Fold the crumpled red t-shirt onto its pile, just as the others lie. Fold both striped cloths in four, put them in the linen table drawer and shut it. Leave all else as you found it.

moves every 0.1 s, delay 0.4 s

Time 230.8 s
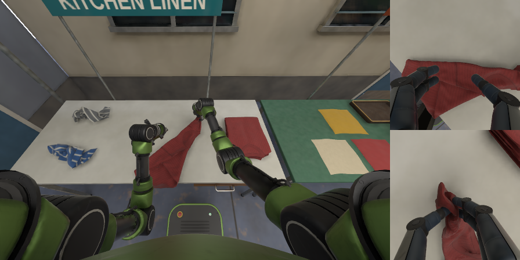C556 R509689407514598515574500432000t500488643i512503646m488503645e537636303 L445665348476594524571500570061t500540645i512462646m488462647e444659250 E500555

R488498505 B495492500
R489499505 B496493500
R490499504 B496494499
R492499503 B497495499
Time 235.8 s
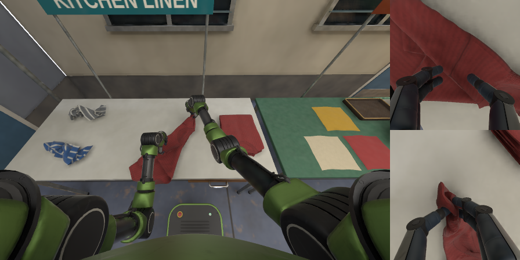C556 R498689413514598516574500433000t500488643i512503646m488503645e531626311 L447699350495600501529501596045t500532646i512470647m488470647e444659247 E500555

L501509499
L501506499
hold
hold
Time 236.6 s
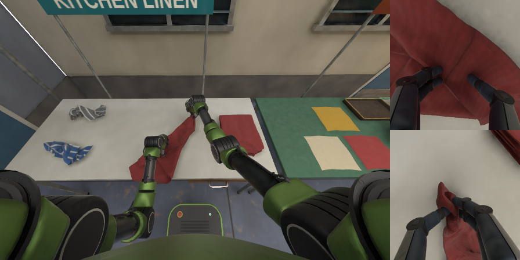C556 R498689413514598516574500433000t500488643i512503646m488503645e531626311 L447709352496600501526500597045t500531645i512469647m488470647e444659248 E500555

Lt500495500i500505500m500505500
L500502498t500495500i500505500m500505500
Lt500495500i500505500m500505500
Lt500494500i500505500m500506500
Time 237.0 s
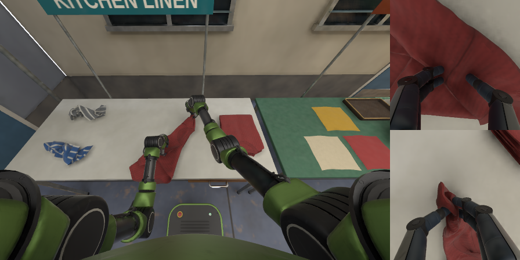C556 R498689413514598516574500433000t500488643i512503646m488503645e531626311 L447709352496600501526500597039t500529646i512472647m488472647e444659248 E500555

Lt500494500i500505500
Lt500494500i500505500m500506500
Lt500494500i500506500m500506500
Lt500496500i500506500m500506500
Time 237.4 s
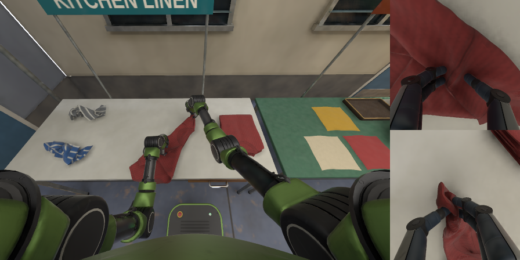C556 R498689413514598516574500433000t500488643i512503646m488503645e531626311 L447709352497600501526500597032t500525646i512477647m488476647e444659248 E500555

Lt500499499i500506499m500507499
Li500506499m500507499
Li500506499m500507499
Li500505500
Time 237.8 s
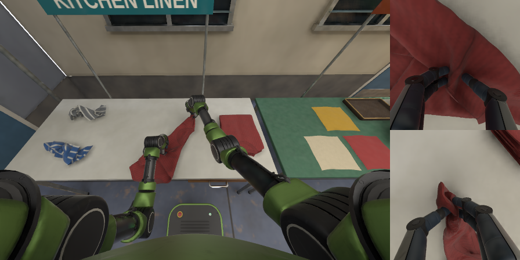C556 R498689413514598516574500433000t500488643i512503646m488503645e531626311 L447709352497600501526500597023t500521646i512482647m488480647e444659248 E500555

Lt500499500i500505500m500505500
Li500505500m500505500
Li500506500m500505500
Lt500499500i500506500m500505500
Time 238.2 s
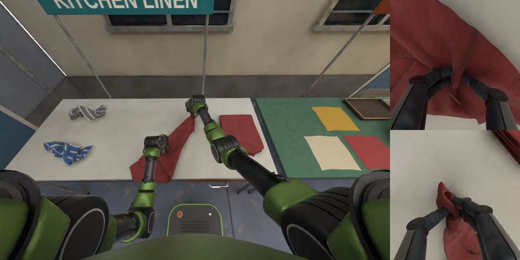C556 R498689413514598516574500433000t500488643i512503646m488503645e531626311 L447709352497600501526500597017t500521646i512488647m488487647e444659248 E500555

Li500507499m500505500
Li500508499m500506500
Lt500499500i500508499m500506500
Lm500506500
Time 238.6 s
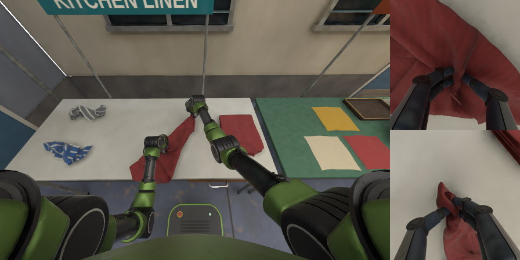C556 R498689413514598516574500433000t500488643i512503646m488503645e531626311 L447709352497600501526500597014t500522646i512491648m488491647e444659248 E500555

Lt500486495i500512494m500510495
Lt500474488i500521488m500519489
Lt500467482i500525484m500524484
Lt500472485m500521487
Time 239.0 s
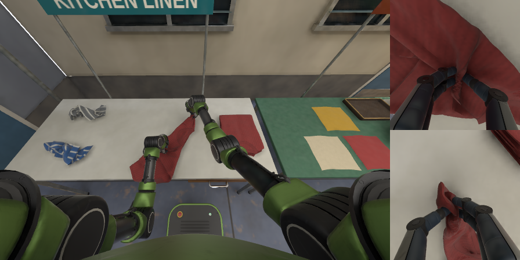C556 R498689413514598516574500433000t500488643i512503646m488503645e531626311 L447709352497600501526500597009t500522646i512495648m488496648e444659248 E500555

hold
hold
hold
hold
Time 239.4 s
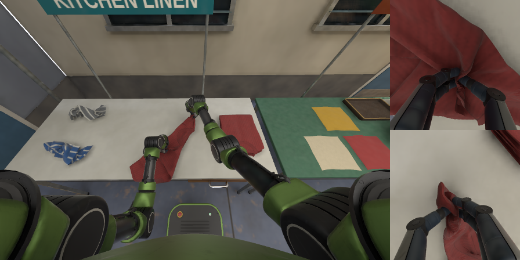C556 R498689413514598516574500433000t500488643i512503646m488503645e531626311 L447710351497600501526500597000t500514643i512501645m488501644e444659247 E500555

L501499499
L501497499
L501493499
L500490499
L500486500
L499482500
L498478501
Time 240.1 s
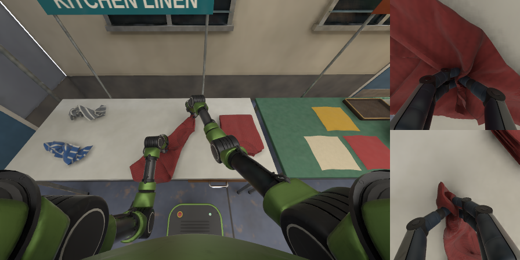C556 R498689413514598516574500433000t500488643i512503646m488503645e531626311 L447709351497600501526500597000t500514643i512501645m488501644e444659247 E500555

L496476503
L493473506
L490471508
L489471508
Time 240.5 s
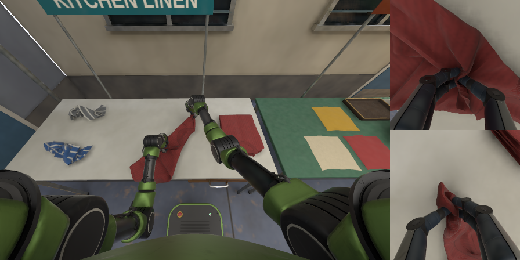C556 R498689413514598516574500433000t500488643i512503646m488503645e531626311 L447706351497600501526500597000t500514643i512501645m488502644e444659248 E500555

L490473508
L492479506
L494485504
L497491502
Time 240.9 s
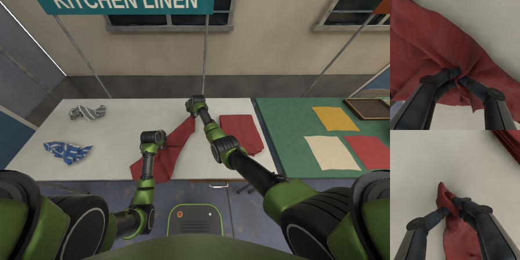C556 R498689413514598516574500433000t500488643i512503646m488503645e531626311 L445698353497600501526500597000t500514643i512501645m488502644e444659251 E500555

hold
hold
hold
L500499499
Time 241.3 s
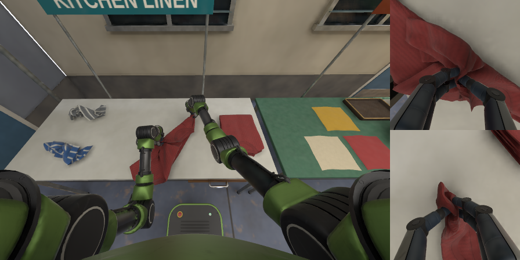C556 R498689413514598516574500433000t500488643i512503646m488503645e531626311 L442691355497600501526500597000t500514643i512501645m488502644e444659255 E500555

hold
hold
hold
hold
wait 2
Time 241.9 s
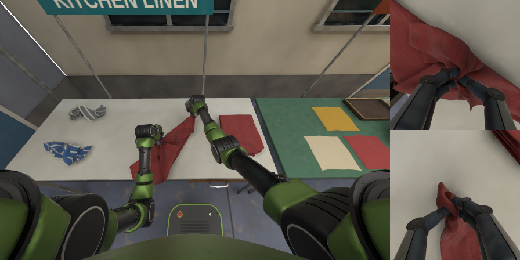C556 R498689413514598516574500433000t500488643i512503646m488503645e531626311 L442690356497600501526500597000t500514643i512501645m488502644e444659255 E500555

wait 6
R501496497 L499496501501501500500
R502492495 L496492503501502501500
R503485491501501501500 L492484508502503501500
R505479487502501502500 L488477512503505502500
R506472483502501502500 L484470516504506502500
R507467481502501502500 L481465519505507503500
R507464480502501502500 L479462521505508503500
R507463479502502503500 L478460522505508503500
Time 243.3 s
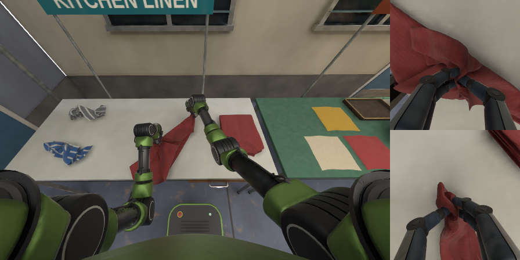C556 R498686412513598516574501432000t500488643i512503646m488503645e532628309 L440687357496600502528499596000t500514643i512501645m488502644e443659257 E500555

R507462479502502503500 L477460522506508503500
R507461478503502503500 L478460522506508503500
R507460478503502503500 L478460521506508502500
R506461476503502503500 L479459522506507502500
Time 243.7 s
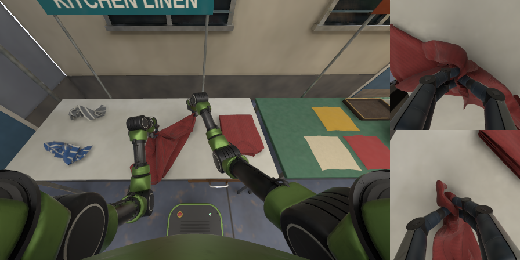C556 R500676406511598518573505432000t500488643i512503646m488503645e534634303 L434677364493600507536495593000t500514643i512501645m488502644e442657263 E500555

R506460476503503503500 L479459522506507501500
R505460475503503503500 L480459522506507501500
R505459475504503503500 L480459522507507501500
R505460475504503503500 L481459522507506500500
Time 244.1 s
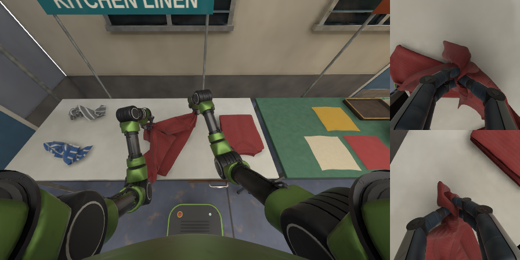C556 R502664400508597522571510430000t500488643i512503646m488503645e536639298 L427665371492599514544491589000t500514643i512502645m488502644e439655273 E500555

R505463476504502503500 L482462520506506500500
R504467479503502503500 L485466518506505500500
R504474483 L488473514504504500500
R503481488501501502500 L492480510503503500500
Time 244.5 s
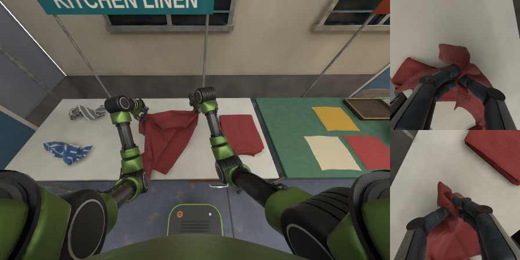C556 R503652392505597525568515429000t500488643i512503646m488503645e537642294 L420652379492597522551485585000t500514643i512502645m488502644e434650282 E500555

R502488492 L495488505
hold
hold
hold
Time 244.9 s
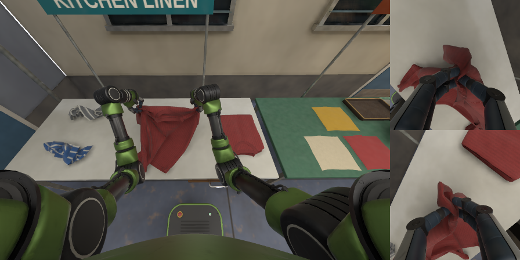C556 R504642386503596529566519428000t500488643i512503646m488503645e537643292 L416642385494596527555481581000t500514643i512502645m488502644e430646290 E500555

R501499499
hold
hold
hold
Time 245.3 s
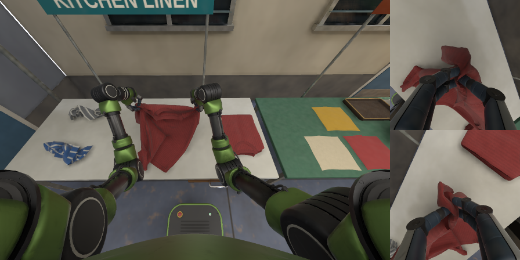C556 R504640385502596529566520428000t500488643i512503646m488503645e537643292 L414640386494596528556480580000t500514643i512502645m488502644e428644292 E500555

R502499499
hold
hold
hold
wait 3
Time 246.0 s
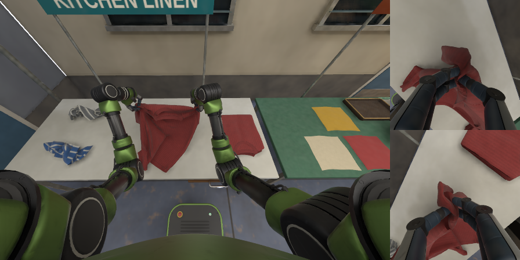C556 R504640385502596529566520428000t500488643i512503646m488503645e537643292 L414640386494596528556480580000t500514643i512502645m488502644e428644292 E500555

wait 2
B500505500
B500515500
B500527499
R496499499 B500538499
B500548499
B500555499
B500558498
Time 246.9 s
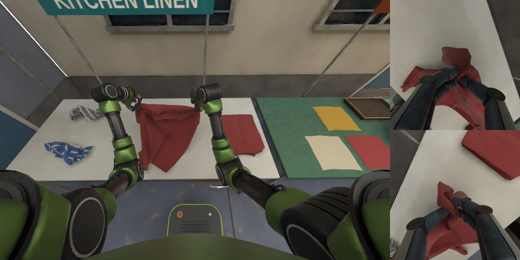C556 R504640385502596529566520428000t500488643i512503646m488503645e535643292 L414640386494596528556480580000t500514643i512502645m488502644e426644292 E500555

B500559498
B501559498
B501556499
B500550499
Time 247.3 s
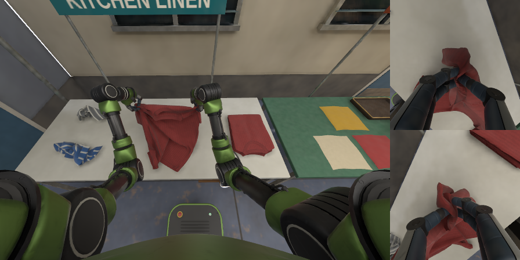C556 R504640385502596529566520428000t500488643i512503646m488503645e537643292 L414640386494596528556480581000t500514643i512502645m488502644e428644292 E500555

B500542499
B500532499
B500521499
B500509500
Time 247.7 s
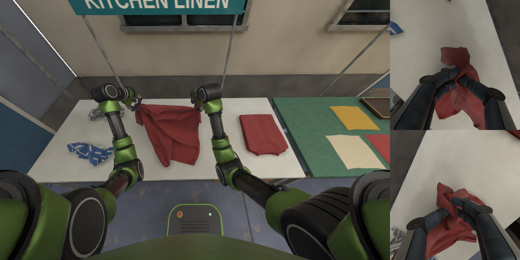C556 R505640385502596529566520428000t500488643i512503646m488503645e538643292 L415640386494596528556480580000t500514643i512502645m488502644e429644292 E500555

hold
hold
hold
hold
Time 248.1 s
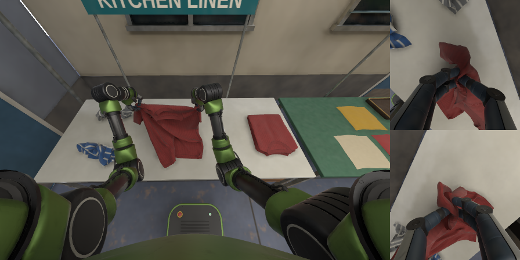C556 R506640385503596529566520428000t500488643i512503646m488503645e540644292 L416640386494596528556480580000t500514643i512502645m488502644e431644292 E500555

hold
hold
hold
hold
